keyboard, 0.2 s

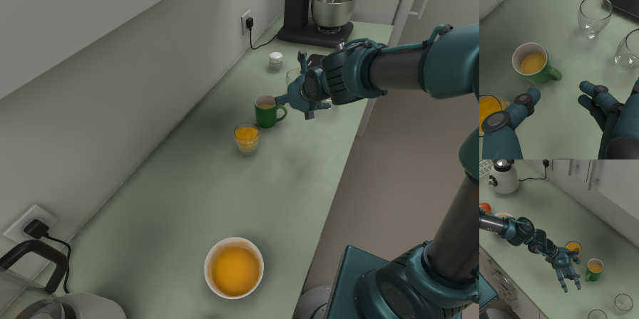R 116 514 647, -16 72 68, 98 5 18, 52, tips 0 -35 144, 35 100 131, 12 35 147, -12 35 147, -35 102 129. Camera 666, -7 77 64, 100 10 0

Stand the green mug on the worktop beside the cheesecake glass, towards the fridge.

> d1 r9 s3 z3
